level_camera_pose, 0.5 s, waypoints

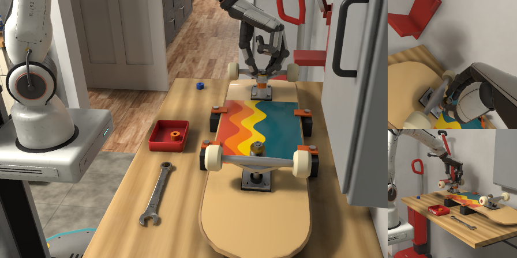R 172 432 1081, 1 98 -20, 100 -2 -4, 20, tips 21 46 177, 34 87 178, 9 87 178, -14 58 89, -31 56 81. Base. Camera 573, -2 50 87, 100 4 0
R543608520501598480600498496020t500500500i500500500m500500500r500500500l500500500 B500500500

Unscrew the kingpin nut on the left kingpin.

R543608520500597476573483434020t499500500r500500504l501499503
